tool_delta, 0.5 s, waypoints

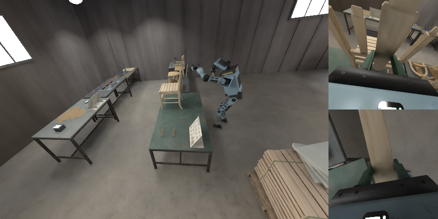R 981 1027 2707, 9 92 37, 97 0 -24, 56. L 354 779 2353, -93 34 14, 15 0 99, 45. Base. Camera 2104, -7 57 82, 99 12 0

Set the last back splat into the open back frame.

R499495500499500500490 L499499507500499500490 B588543501
